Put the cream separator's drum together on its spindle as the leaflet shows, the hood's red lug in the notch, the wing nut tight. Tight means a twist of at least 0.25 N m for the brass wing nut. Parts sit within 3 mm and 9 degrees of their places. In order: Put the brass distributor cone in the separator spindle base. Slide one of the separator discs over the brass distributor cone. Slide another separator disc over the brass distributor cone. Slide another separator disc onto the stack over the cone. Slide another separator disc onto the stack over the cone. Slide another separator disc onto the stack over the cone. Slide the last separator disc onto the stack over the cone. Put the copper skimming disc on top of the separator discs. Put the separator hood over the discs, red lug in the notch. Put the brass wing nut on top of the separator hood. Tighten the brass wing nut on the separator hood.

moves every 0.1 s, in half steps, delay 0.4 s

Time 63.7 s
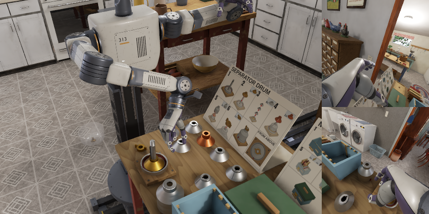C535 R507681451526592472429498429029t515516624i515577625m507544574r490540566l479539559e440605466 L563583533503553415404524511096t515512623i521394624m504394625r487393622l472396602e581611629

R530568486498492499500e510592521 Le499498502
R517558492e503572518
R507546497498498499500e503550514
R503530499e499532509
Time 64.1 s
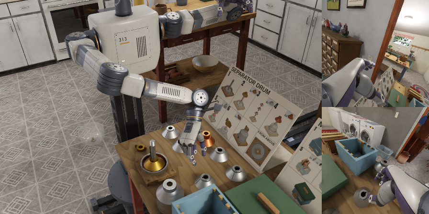C535 R525692444529592475437499423029t515516624i515577625m507544574r490540566l479539559e450620471 L563583533503553415404524511096t515512623i521394624m504394625r487393622l472396602e581611629

hold
R500504500
hold
hold
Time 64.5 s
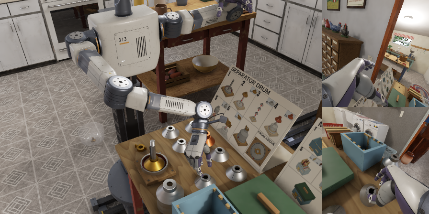C535 R529704442530592475439498420029t515516624i515577625m507544574r490540566l479539559e452635475 L563583533503553415404524511096t515512623i521394624m504394625r487393622l472396602e581612628

R502514501e497518505
R502526501e498534511
R499532502e495536511
R498528499e496528510
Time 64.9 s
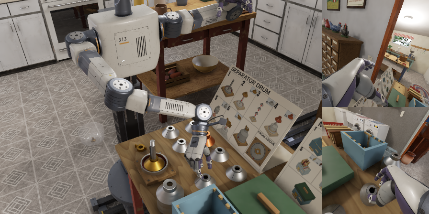C535 R529705442530592475440498420029t515516624i515577625m507544574r490540566l479539559e452637476 L563583533503553415404524511096t515512623i521394624m504394625r487393622l472396602e581611629

R500522500e496524510
R500516500e497518508
R500508500
hold
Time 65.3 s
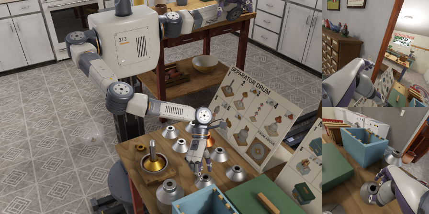C535 R530709442530592475440498420029t515516624i515577625m507544574r490540566l479539559e452642477 L563583533503553415404524511096t515512623i521394624m504394625r487393622l472396602e581611629

hold
Rt500505500i500495500
hold
Rt500505500i500494500
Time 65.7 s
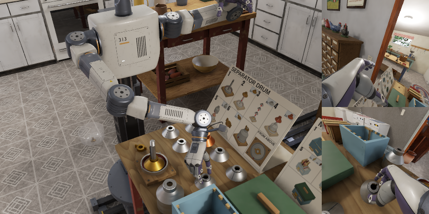C535 R529713442530592475440498420029t515516624i515577625m507544574r490540566l479539559e451646479 L563583533503553415404524511096t515512623i521394624m504394625r487393622l472396602e581611629

Rt500501500i500494500
Rt501502499i501496499
Rt501506499i501494499m500500497r500500498l500500498
Rt501507499r500500497
Rt500508499i500495499m500500497l500500497
Ri500494499m500500497r500500497
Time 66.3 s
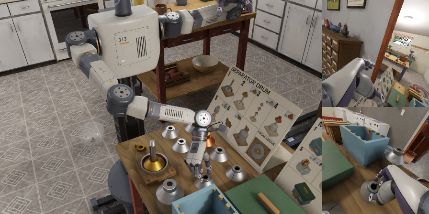C535 R529713442530592475440498420023t515520625i515572626m507544574r490540566l479539559e451645479 L563583533503553415404524511096t515512623i521394624m504394625r487393622l472396602e581611629

Rm500500497r500500497l501501498
Rt500506499i501494499m500500497r500500497l501501498
Ri501494499m500500497r500501498l500501498
R500502500m500500497r500501498
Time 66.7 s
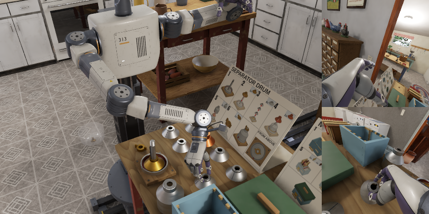C535 R530712442530592475440498420019t515522624i515570625m507544571r490540563l479539557e451645479 L563583533503553415404524511096t515512623i521394624m504394625r487393622l472396602e581611629

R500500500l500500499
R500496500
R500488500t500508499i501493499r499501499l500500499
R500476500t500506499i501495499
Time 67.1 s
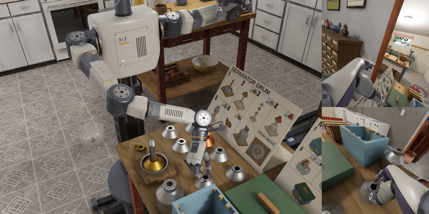C535 R530712442530592475440498420019t515523624i515569625m507544567r490540560l479540554e451645479 L563583533503553415404524511096t515512623i521394624m504394625r487393622l472396602e581611629

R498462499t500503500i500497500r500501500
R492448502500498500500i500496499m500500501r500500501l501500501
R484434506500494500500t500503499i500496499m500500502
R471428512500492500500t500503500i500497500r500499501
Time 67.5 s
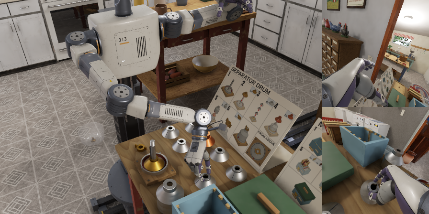C535 R529711442530592475440498420018t515523624i515569625m507544565r490542558l478541553e451645478 L563583533503553415404524511096t515512623i521394624m504394625r487393622l472396602e581611629

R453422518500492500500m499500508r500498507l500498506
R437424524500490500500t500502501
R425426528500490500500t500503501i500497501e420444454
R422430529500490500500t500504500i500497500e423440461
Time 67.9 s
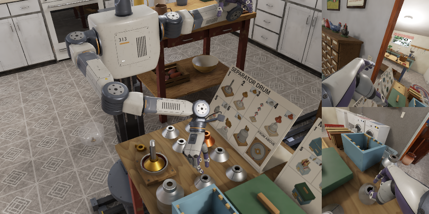C535 R528702443531592475441498419013t515526624i516565625m507544566r490542559l479541554e448640474 L563583533503553415404524511096t515512623i521394624m504394625r487393622l472396602e581611629

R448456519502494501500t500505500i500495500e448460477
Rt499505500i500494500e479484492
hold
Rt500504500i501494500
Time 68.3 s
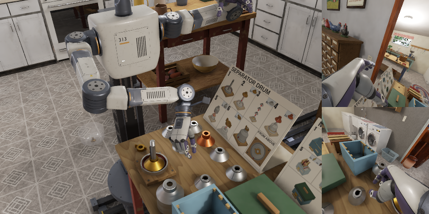C535 R514684448533592477447498415008t515530625i516563626m506543574r490540566l479539559e434630464 L563583533503553415404524511096t515512623i521394624m504394625r487393622l472396602e581611629

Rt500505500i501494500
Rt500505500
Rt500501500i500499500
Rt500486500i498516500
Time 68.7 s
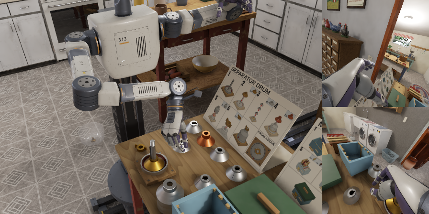C535 R510681449533592478449498414000t515535625i516557626m506544574r490540566l479539560e428625461 L563583533503553415404524511096t515512623i521394624m504394625r487393622l472396602e581611629

Rt500478500i498523501
Ri499520500
Ri500512499
hold
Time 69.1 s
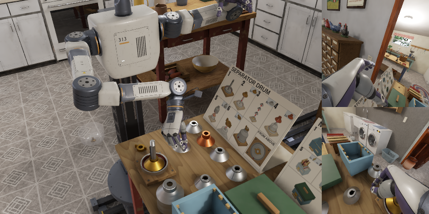C535 R510680450533592479449498414000t515538625i517553626m506544574r490540566l479539560e428625461 L563583533503553415404524511096t515512623i521394624m504394625r487393622l472396602e581611629

hold
hold
hold
hold
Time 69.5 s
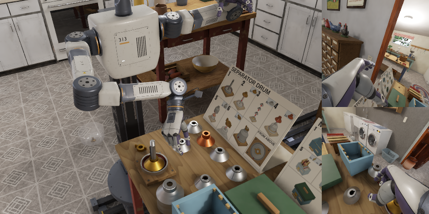C535 R510681450533592479449498414027t515518625i515575626m506544574r490540566l479539560e428625461 L563583533503553415404524511096t515512623i521394624m504394625r487393622l472396602e581611629

R507496497
R516496494500502500500
R529512488500504500500
R540534483500506500500
R550554477500508500500
R554564475500508500500
